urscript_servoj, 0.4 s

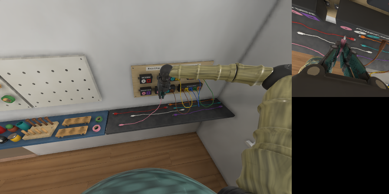R joints 110 51 69 114 -90 -75 61, 720 -211 935, 19 1 -98, 2 -100 -1, 11. Torso joints 575. Base. Camera 135 -11 1433, 76 -10 -65, -13 -99 0
servoj([1.9260, 0.8919, 1.2088, 1.9879, -1.5637, -1.3084, 1.0613])
rq_move(229)
set_torso([0.575])
set_base([0.000, 0.000, 0.0000])

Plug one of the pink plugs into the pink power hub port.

servoj([1.9254, 0.8858, 1.2070, 1.9769, -1.5651, -1.3045, 1.0595])
rq_move(254)
set_base([0.000, 0.000, 0.0003])
